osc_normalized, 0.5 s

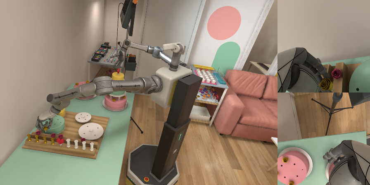R 703 72 340, 7 91 -41, -3 -41 -91, 104, tips 9 -10 133, 25 112 135, 6 113 135, -11 113 131. L 395 865 118, 1 5 -100, -27 -96 -5, 22, tips 16 -32 134, 26 -70 135, 6 -71 135, -11 -44 65. Base. Camera -629 1175 1027, 56 -66 -50, -70 -70 15

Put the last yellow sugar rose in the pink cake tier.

[0.002, -0.001, -0.002, 0.000, 0.000, 0.000, -1.00, 0.000, 0.000, 0.000, 0.000, 0.000, 0.000, 0.000, 0.000, 0.000, 0.000, 0.000, 0.000, 0.350, -0.613, 0.113, -0.002, 0.010, -0.341, 0.87, -0.010, -0.004, -0.003, 0.000, 0.000, 0.000, 0.000, 0.000, 0.000, 0.000, -0.005, -0.018, 0.000, 0.000, 0.000]
